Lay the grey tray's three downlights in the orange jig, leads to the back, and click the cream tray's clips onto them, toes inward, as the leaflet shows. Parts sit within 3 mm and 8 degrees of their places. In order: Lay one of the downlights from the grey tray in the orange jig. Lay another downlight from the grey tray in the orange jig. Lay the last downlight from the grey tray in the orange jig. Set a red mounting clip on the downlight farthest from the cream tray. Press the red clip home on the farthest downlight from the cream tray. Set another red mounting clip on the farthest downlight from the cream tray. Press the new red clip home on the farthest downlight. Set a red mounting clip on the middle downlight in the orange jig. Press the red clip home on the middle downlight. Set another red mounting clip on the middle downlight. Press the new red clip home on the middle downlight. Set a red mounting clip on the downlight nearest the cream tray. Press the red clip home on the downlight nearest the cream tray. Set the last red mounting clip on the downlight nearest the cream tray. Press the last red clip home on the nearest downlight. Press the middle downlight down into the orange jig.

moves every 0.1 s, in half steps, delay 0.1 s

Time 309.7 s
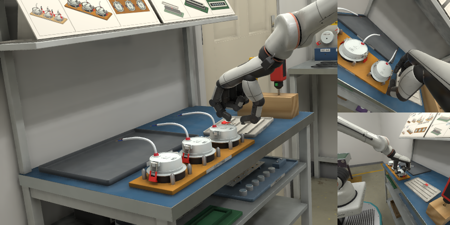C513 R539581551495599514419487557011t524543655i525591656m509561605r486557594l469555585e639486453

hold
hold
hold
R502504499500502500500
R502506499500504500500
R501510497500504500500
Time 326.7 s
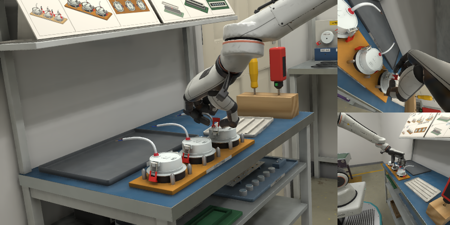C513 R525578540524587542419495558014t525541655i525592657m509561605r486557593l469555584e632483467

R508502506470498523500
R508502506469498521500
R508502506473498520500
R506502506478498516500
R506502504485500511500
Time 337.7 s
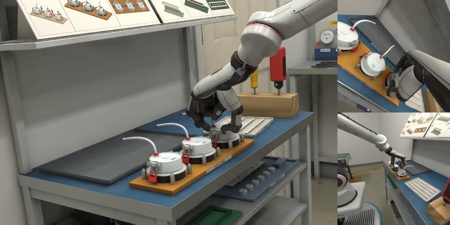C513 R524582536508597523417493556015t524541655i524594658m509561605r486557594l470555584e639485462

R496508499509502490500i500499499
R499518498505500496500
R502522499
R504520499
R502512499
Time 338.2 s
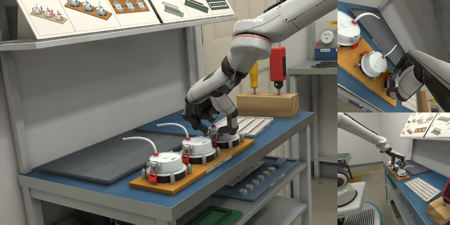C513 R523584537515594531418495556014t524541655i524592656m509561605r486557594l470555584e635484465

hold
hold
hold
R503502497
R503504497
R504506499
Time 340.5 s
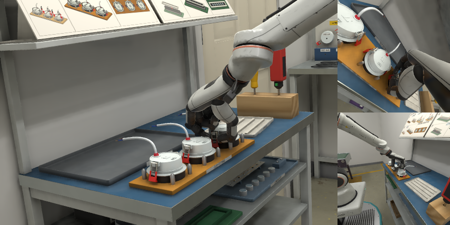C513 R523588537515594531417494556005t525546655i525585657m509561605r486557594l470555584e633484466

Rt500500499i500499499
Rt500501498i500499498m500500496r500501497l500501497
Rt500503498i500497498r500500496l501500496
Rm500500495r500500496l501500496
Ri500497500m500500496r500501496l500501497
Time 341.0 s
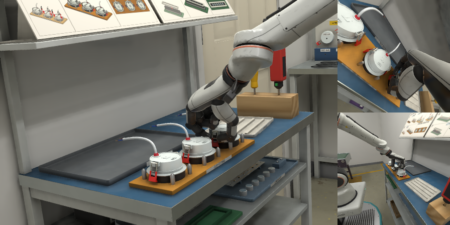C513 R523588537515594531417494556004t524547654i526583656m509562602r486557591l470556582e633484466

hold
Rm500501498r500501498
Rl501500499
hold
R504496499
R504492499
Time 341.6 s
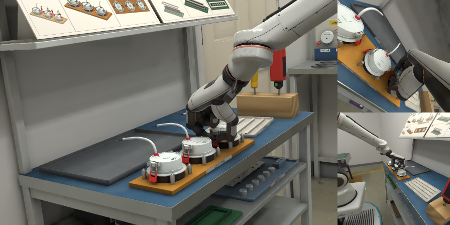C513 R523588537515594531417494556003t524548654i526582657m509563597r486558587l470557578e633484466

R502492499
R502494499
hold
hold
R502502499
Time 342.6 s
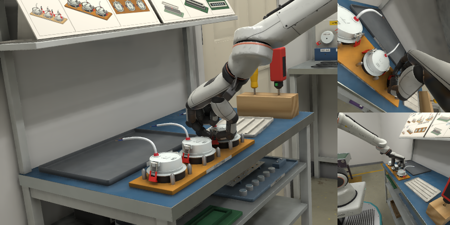C513 R523587537515594531417494556002t524548654i526582657m509563597r486558587l470557578e634484466

R504508499
R504508499
hold
hold
hold
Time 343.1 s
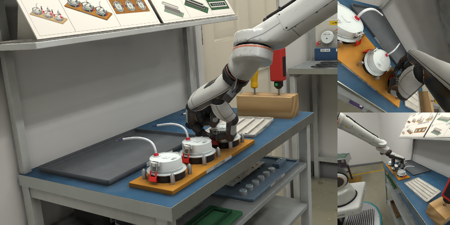C513 R523588537515594531417494556002t525548654i526582656m509563596r486558587l470557578e633484466

R504506499
hold
R504508499
hold
hold
R504506499
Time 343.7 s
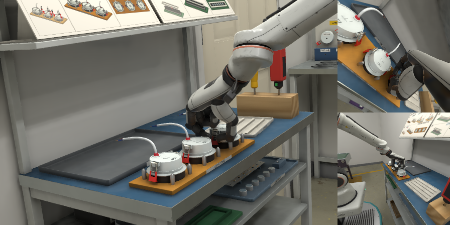C513 R523588537515594531417494556003t525548654i526582656m509563596r486558587l470557578e633484466

hold
hold
Rt500501500i500498500
Rt500500499i500499500
Rt500499500i500501500
Rt500498500i500502500
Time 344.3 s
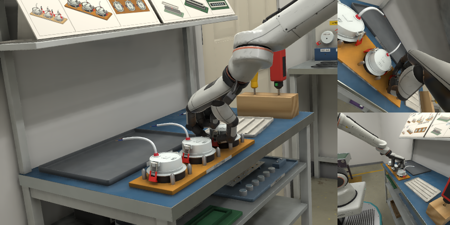C513 R523589537515594531417494556003t525547654i526582657m509563596r486558587l470557578e633484466

Rt500497500i500503499
Rt500497500i499504500
Rt500495500i499508500m500500503r500500503l500499502
Rm500499506l500498503
Ri499504500m500499507r500498504l500498504
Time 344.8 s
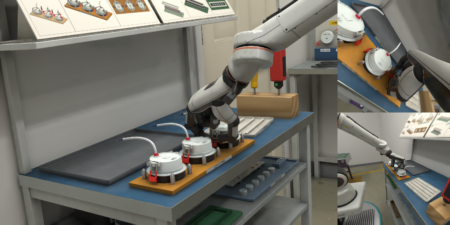C513 R523589537515594531417494556012t525542654i525590656m509562598r486558588l470556579e633484466

Rr499500503l500500502
Rm499500503r499500503l501500502
Rl501500502
Rr500500502
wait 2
R502490499
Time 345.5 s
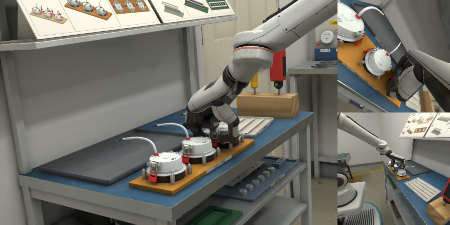C513 R523589537515594531417494556014t525541654i524592656m509561605r486557594l470555584e633484466

R501478497
R501470497t500501500
R502470499t500503500i500498500
R504472499498500501500t500502500i500498499m500501499r500500499
R501478497494498502500i500498500m500501501r500500501
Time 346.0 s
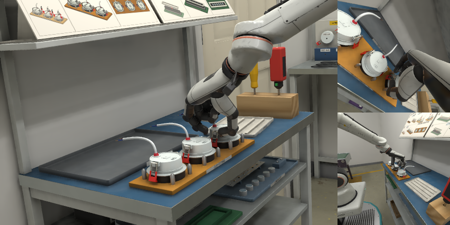C513 R523583537515594531417494556013t525542654i524592657m509561605r486557594l470555584e635484465

R498490494489498506500i500498499m500501500r500500499
R497504491484496510500t500501500m500500497r500500497l500501497
R496510489481496513500t500499500i500499500m500500501r500499500l500501500
R496510489479496513500t500501500i500498500m500500499r500500499l500501499
R499510490483496512500i500500501m500500502r500500502l501500502
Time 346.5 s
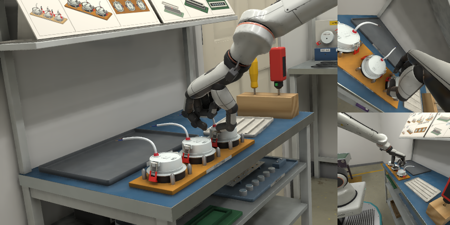C513 R522581534508598521416495554011t525543654i525590656m509562603r486557592l470556583e637484463

R500506494489498510500t500501500
Rm500500502
hold
R501502497
hold
R504502499
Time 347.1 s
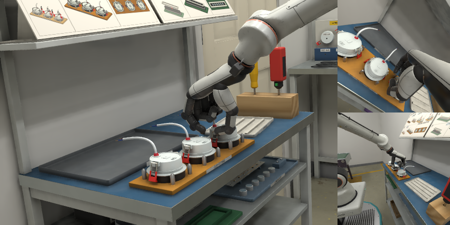C513 R520583532501599512416494553010t525544654i525590657m509561605r486557594l470556584e637484462

R511498501497500505500
R520496504493502511500
R530496509491504516500
R533496510491506516500
R526500508494504513500
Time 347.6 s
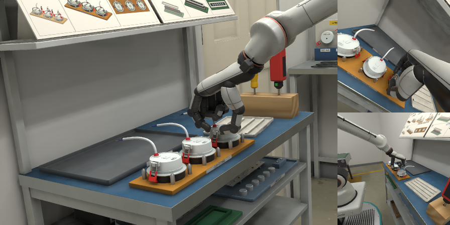C513 R524582534493599507417490555010t525544654i525590657m509561605r486557594l470556584e640485459

R516504505496502508500
R509510501
R504510499
R501508497
R501508497
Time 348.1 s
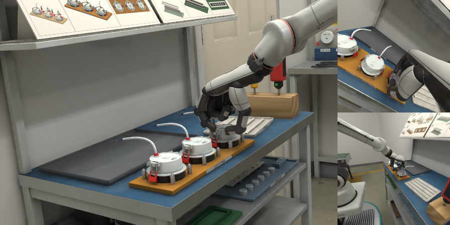C513 R527583534488599505419487557010t525544654i525590657m509561605r486557594l470556584e642486455

hold
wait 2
R503506495
R502506493
R502506493
Ri499500501
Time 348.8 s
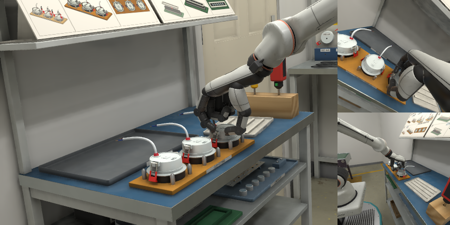C513 R526583534488599505419487557010t525544654i525590656m509561605r486557594l470556584e642486455

R503506495
hold
R503504495
R503498495
R503490497t499496501i499503501
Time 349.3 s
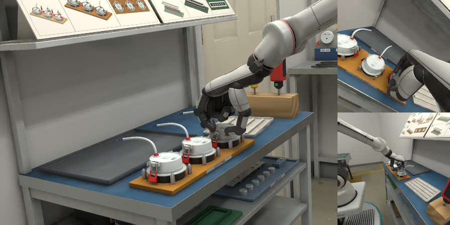C513 R526583534488599505419487557010t525544654i525590656m509561605r486557594l470556584e642486455

R503478503497502499500t499491501i498510500
R509466514495504497500t498486505i498513504
R523456526489506498500t495489507i498509505
R537448536484508497500i499506506
R544440538484510497500t497498503i499503504
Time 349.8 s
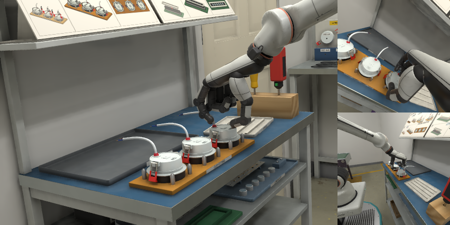C513 R529577536489599500420491559030t522530659i522603661m509562605r486557594l470556584e642486454

R542442532486510496500t500499502
R533452523491508497500t500499501
R524466515493506498500t501499501
R515486508497502497500t502499500
R507496502
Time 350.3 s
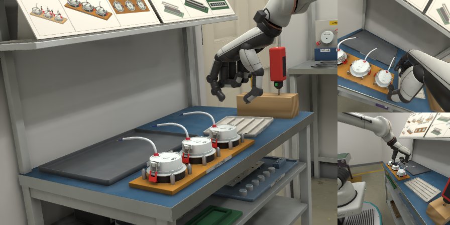C513 R538563543490599490425499566035t520528663i521606665m509562605r486557594l470556584e640487450

R502502499
hold
hold
hold
R490504489499508498500t500497507i500505510
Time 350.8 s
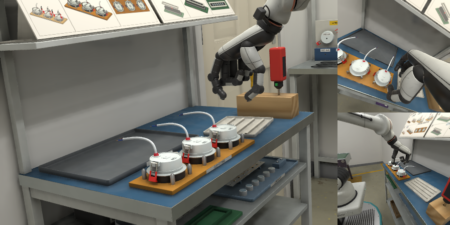C513 R538562544491599490425500566035t521527663i521606665m509562605r486557594l470556584e639486451

R475510477499514496500t500492513i500506512
R463514464500520494500t500487511i500513509
R456516456501524491500t499488505i500512503
R452516451502526493500t501492501
R450518447504526492500t502495500
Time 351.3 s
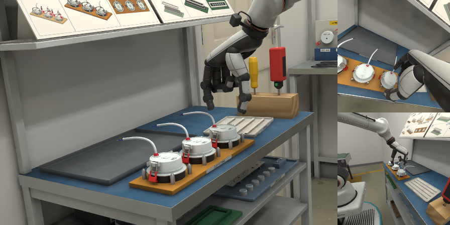C513 R530565536495599491437504578058t521512676i521622678m509562605r486557594l470556584e642486455

R450520447504528492500
R449522443506530494500t499499500
R450526441509528495500
R460522450508524497500
R474516467506516500500
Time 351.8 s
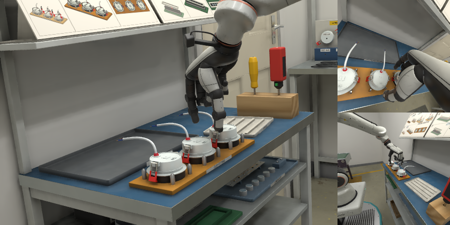C513 R516571522500600498461501592062t522509676i521624678m509562605r486557594l470556584e635484466

R488508483
R498504494500502500500
R504502499
hold
R502502499
R498512501498498501500
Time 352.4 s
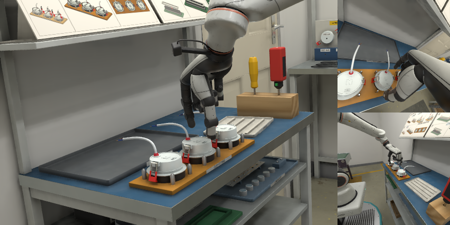C513 R513572519500600501466499594062t521509676i521624678m509562605r486557594l470556584e630483468

R494522500
R491530499500498500500
R489532499
R493530498500498500500
R496524499
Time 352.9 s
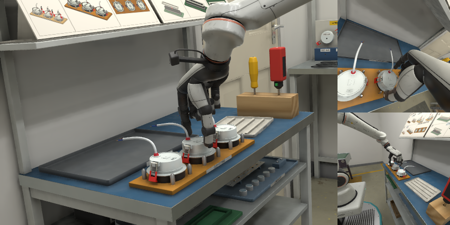C513 R511578519500600500465500594062t521509676i521624678m509562605r486557594l470556584e626483469

R500514500
R502504499
hold
Rt500504500i500496500
Rt500509500i500491500
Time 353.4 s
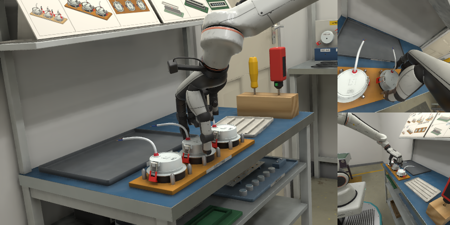C513 R510581519500600500464500593062t521509676i521624678m509562605r486557594l470556584e625483469

Rt500512498i500487494
Rt500512492i500487489
Rt500509488i500494491
Rt501505499i501498503
Rt500505507i502490505m500500497r500501497l500500497
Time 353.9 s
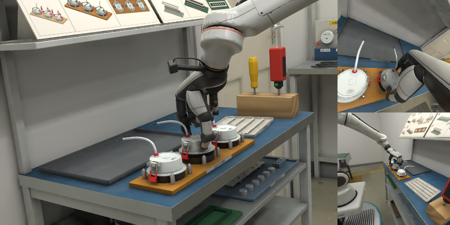C513 R510581519500600500464500593042t522523668i521612668m509562605r486557594l470556584e625483469

Rt500507506i502486502m500499495r500500496l501500496
Rt500515501i501484498r500500496
Rt501518499m500500495r500500496l501501496
Rt502521498i502484492m500500495r500500496
Rm500500496r500501496l500501497
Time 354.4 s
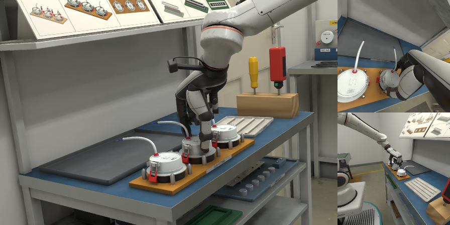C513 R510581519500600500464500593042t521521676i521608674m509561598r486557588l470556579e625483469

Rt501520497m500500496r500501496l500501497
Rm500500496r500501496l500501497
Ri502485496m500500496r499501496l500501497
R502496499503498501500m500501497r499501497l500501497
R503488497503496501500
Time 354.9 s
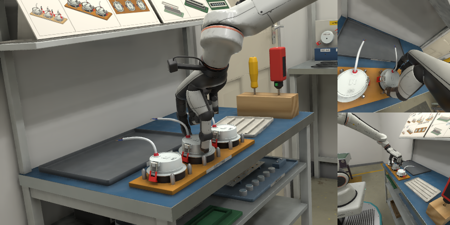C513 R510581519500600499464501593042t521521676i522608669m509561592r486558582l469558574e625483469

R503488495502494499500t502520497m500502498r500502498l500501499
R502492493500494500500
R503496495
hold
hold
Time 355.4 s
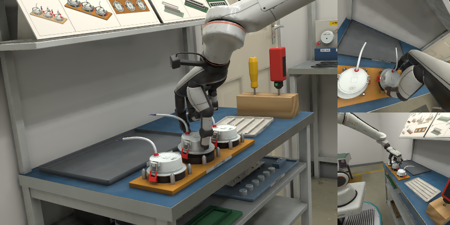C513 R510579518500600500460500592043t522521676i522608669m509563589r486560580l469559572e627483469

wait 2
R501502502496500495500
R499504504492498490500
R498508507490498489500
R500510506490500489500t500520497i501485497r499501499
R499514504
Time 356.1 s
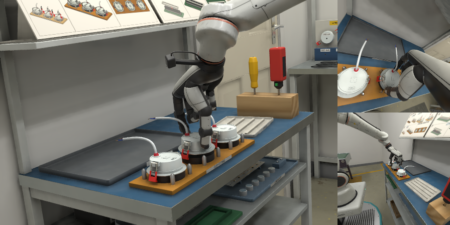C513 R510580519506600495460507591043t522521676i522608669m509563589r486560580l469559572e623483470

R500514500497500499500
R504510499
R504506501500500500500
hold
hold
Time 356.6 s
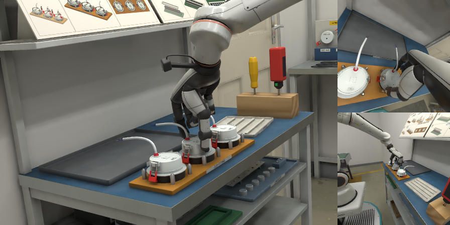C513 R510582519509599492460511591043t522521676i521608669m509563589r485561579l469560572e620483471

Rt501510499i501492499
Rt501500500i500499500
Rt500499501i500501502
Rt500499501i500502504
Rt501499501i501499505
Rt501497501i500502506
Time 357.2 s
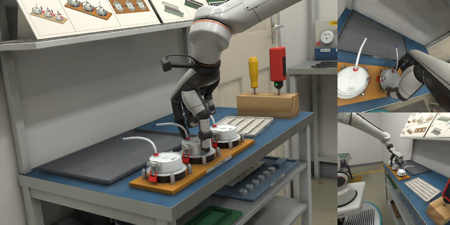C513 R510582519509599492460511591046t522519677i520610672m509563589r485561579l469560572e620483471

Rt500496500i500503505
Rt499498500i500505504
Rt499501500
Rt499502500i499507501
hold
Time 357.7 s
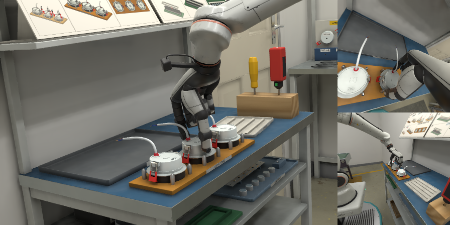C513 R510582519509599492460511591048t521517677i521610679m509563589r485561579l469560572e620483471

Ri499508500
Ri499509499
Ri499510499
hold
Ri498510500
Ri498511500
R503492501t500497500i498518499m500499505r500499502l500499502
R505474503t500494500i499522499m500499508r501497509l501497507
R512464517496498501500t501504498i500498491m500499515r501497514l502496512
R524462538490494508500t501510492i502488500
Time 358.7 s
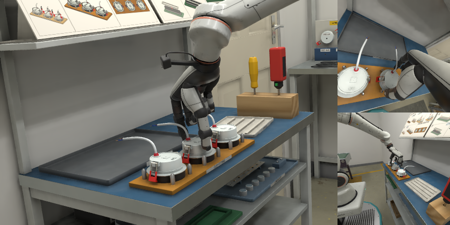C513 R510580519509599492460511591059t521514677i520627678m509562594r486559583l469558575e621483470

R543464557489486510500t500512487i501488500
R561468562492476513500t500504496i501491492
R570470559497472516500t500502495i500492491
R572470556501472515500i500496492
R572470552504472513500t502509489i502492489
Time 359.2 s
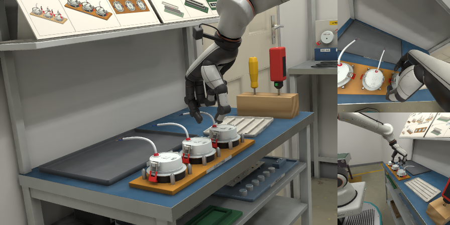C513 R523570534501599485442513580036t522526666i521606667m509562606r486557594l470555585e635484462

R570470546505472515500t500503494i501498494
R564470540507476515500t499498501i500503502
R548476530508484510500
R531486517506492506500i499502503
R515496506t500499501
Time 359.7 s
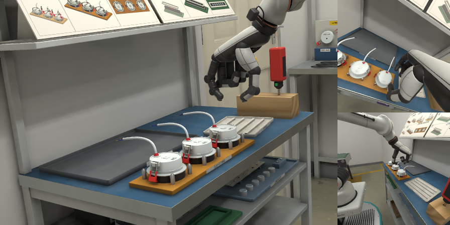C513 R537562544491599489426501567034t522528662i522606664m509562606r486557594l470555585e639486452

hold
hold
R502500499
R499502496499502498500t500497506i500505509
R493504492497508497500t500494511i500508513
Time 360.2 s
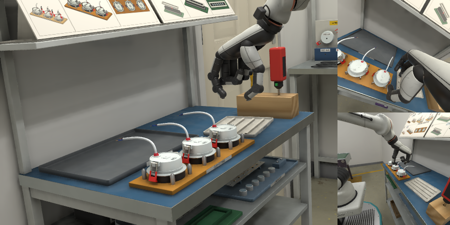C513 R538562545490599490425500566035t522527663i521606665m509562606r486557594l470555585e639486451

R486506484496516495500t498489511i501508509
R477508476497524492500t499487507i500512504
R469510470497528492500t498490502i500509501
R464512463499532490500t500494500
R463512460501534489500t502497500
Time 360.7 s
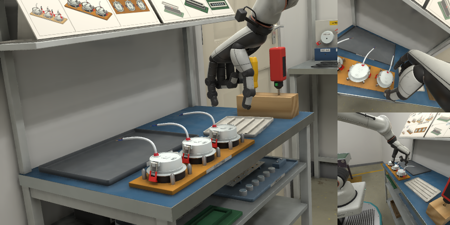C513 R533564540494599488438506578059t520511677i521623678m509562606r486557594l470555585e641486455

R457512455501534491500t502499500
R456514451504532492500
R457520447506532494500
R456520445507532496500
R458524444508532497500
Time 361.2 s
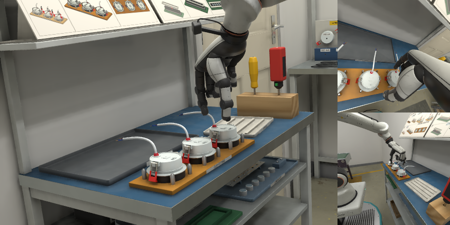C513 R522567529499600493466506594062t522509677i521624678m509562606r486557594l470555585e636484465

R464524451508526497500
R475520462506518498500
R486512477504510499500
R499508490500506500500
R503504497
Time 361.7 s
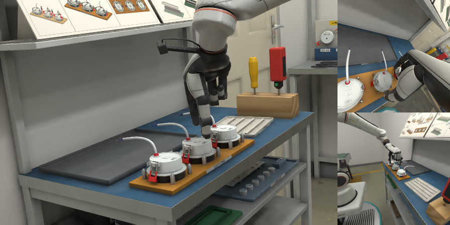C513 R513571519500600501487499599062t522509677i521624678m509562606r486557594l470555585e624483469

hold
hold
hold
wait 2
R504500501
hold
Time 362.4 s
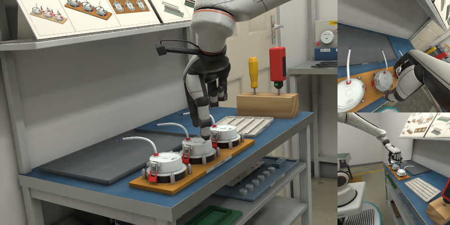C513 R513572518500600500488500599062t522509677i521624678m509562606r486557594l470555585e624483470

hold
hold
R497512499
R492524501
R490532501
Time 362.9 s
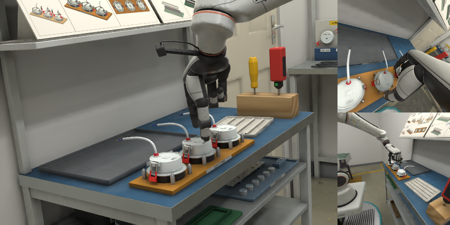C513 R513573519500600500488500599062t522509677i521624678m509562606r486557594l470555585e624483470

R492532501
R496530499
R496524501
R500514500
R502506499
